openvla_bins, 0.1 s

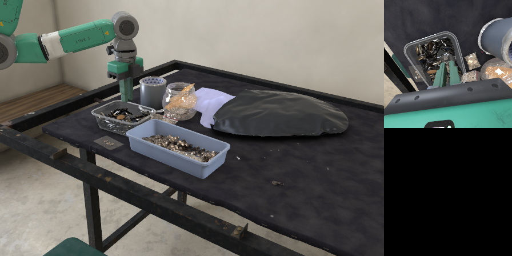R -206 -97 1181, -4 90 44, 57 -34 75, 9. Base. Camera 528, 4 -90 -44

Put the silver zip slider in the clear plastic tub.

127 136 132 128 128 128 18 128 128 128
